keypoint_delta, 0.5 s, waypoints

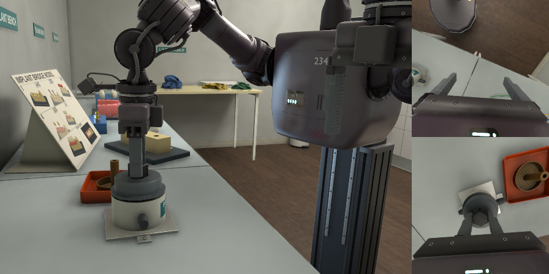R -119 201 610, 0 100 0, -5 0 100, 34. L 196 80 380, 0 100 0, 58 0 -81, 110. Base. Camera 310, 1 23 97, 100 -2 0

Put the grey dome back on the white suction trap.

R500502500459499531541500466 L499500500 B500500500
